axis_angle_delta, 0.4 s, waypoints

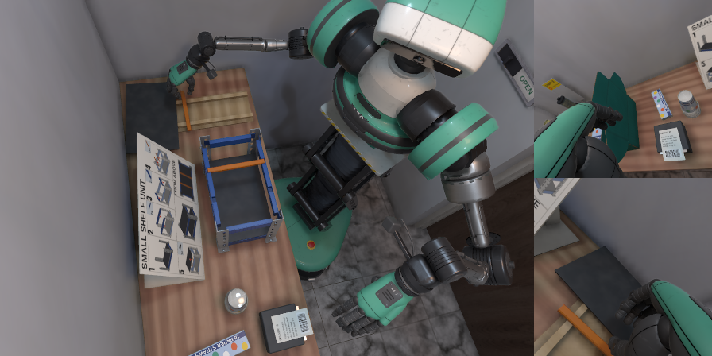R 348 -525 135, -1 1 -100, 98 -22 -1, 23, tips 15 27 124, 21 66 126, 4 66 125, -12 67 122, -28 69 110. L 397 346 435, 0 0 -100, -100 0 0, 96, tips 15 12 123, 21 -106 124, 4 -106 125, -13 -107 122, -28 -104 102. Base. Camera 669 239 1228, -32 -27 -91, -80 58 10

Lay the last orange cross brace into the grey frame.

right position: 0.3 -0.4 -10.2; rotation: -0.48 -0.87 0.05 0.7; gripper: 2.3; thumb: 0.0 0.0 0.0; index: 0.0 -0.1 0.0; middle: 0.0 0.0 0.0; ring: 0.0 0.0 0.0; little: 0.0 0.0 0.0
left position: 0.0 0.0 0.0
base: 0.0 0.0 0.0
